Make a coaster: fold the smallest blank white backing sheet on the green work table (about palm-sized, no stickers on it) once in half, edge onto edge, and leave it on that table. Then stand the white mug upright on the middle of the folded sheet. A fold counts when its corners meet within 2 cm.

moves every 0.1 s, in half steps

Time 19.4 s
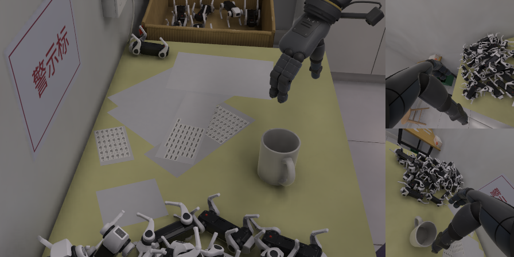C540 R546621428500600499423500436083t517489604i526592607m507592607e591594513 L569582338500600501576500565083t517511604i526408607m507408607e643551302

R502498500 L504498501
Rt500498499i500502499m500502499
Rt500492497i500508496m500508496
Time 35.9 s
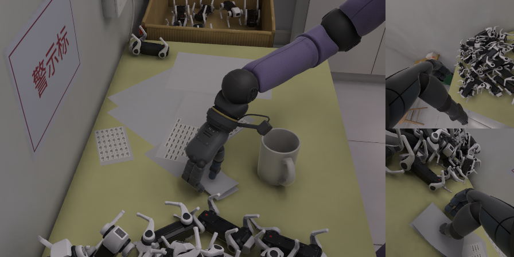C540 R506677421498600498427497431028t516519605i526562607m507562607e581624485 L569597338500600500576499565083t517511604i526408607m507408607e639589311

R502502500
R502502498500500502500
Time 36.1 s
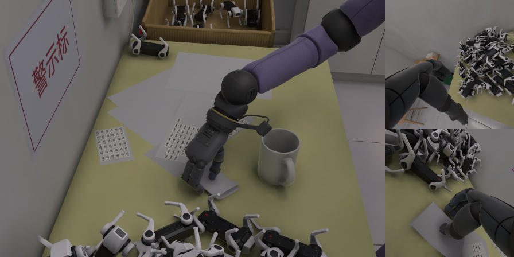C540 R506677421498600498427497431028t516519605i526562607m507562607e581624485 L569597338500600500576499565083t517511604i526408607m507408607e639589311

hold
R504500501
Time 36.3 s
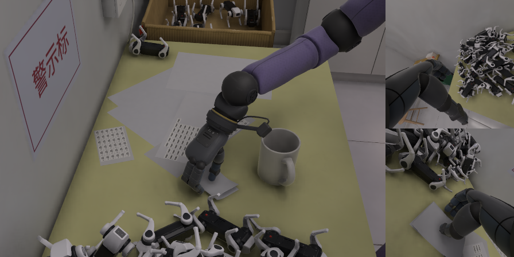C540 R506678420497600498427496431028t516519605i526562607m507562607e581625485 L569597338500600500576499565083t517511604i526408607m507408607e639589311

hold
hold
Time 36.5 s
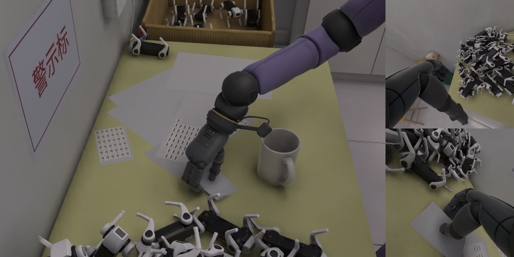C540 R506678421497600498427496431028t516519605i526562607m507562607e581625485 L569597338500600500576499565083t517511604i526408607m507408607e639589311

hold
R502498500500498500500
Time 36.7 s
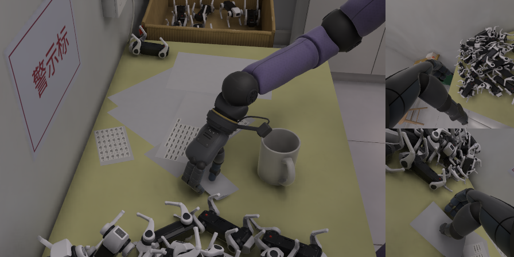C540 R506678421497600498427496431028t516519605i526562607m507562607e581625485 L569597338500600500576499565083t517511604i526408607m507408607e639589311

R502500500
hold
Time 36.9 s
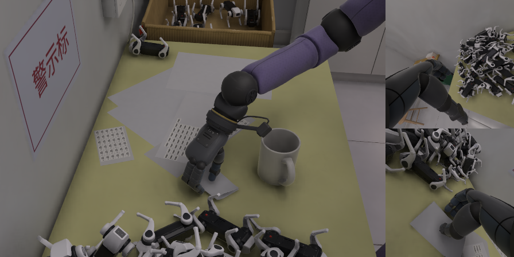C540 R506678421498600498428497431028t517519605i526562607m507562607e581624485 L569597338500600500576499565083t517511604i526408607m507408607e639589311

hold
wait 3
R495488495
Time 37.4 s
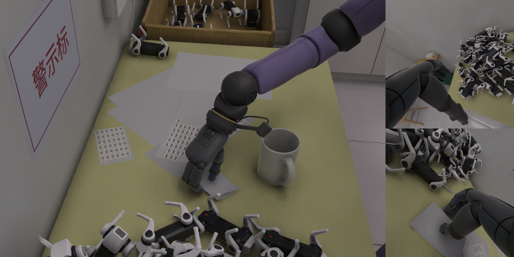C540 R506678420498600498428497431028t517519605i526562607m507562607e581624485 L569597338500600500576499565083t517511604i526408607m507408607e639589311

R487472488
R482450484
